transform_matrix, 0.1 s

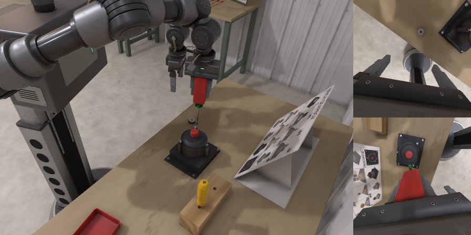R 559 35 1112, -1 0 -100, -100 0 1, 42. L 432 201 1032, 0 0 -100, 0 -100 0, 110. Base. Camera 661 -694 1616, -19 74 -65, 97 26 2
right matrix: 0.000 -1.000 -0.006 0.559 -1.000 0.000 -0.001 0.035 0.001 0.006 -1.000 1.112; gripper: 0.042
left matrix: 1.000 -0.002 -0.002 0.432 -0.002 -1.000 0.002 0.201 -0.002 -0.002 -1.000 1.032; gripper: 0.110
base: 0.000 0.000 0.000

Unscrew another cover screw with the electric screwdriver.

right matrix: -0.001 -1.000 -0.003 0.582 -1.000 0.001 -0.001 0.009 0.001 0.003 -1.000 1.120; gripper: 0.032
left matrix: 1.000 -0.002 -0.001 0.431 -0.002 -1.000 0.002 0.201 -0.001 -0.002 -1.000 1.032
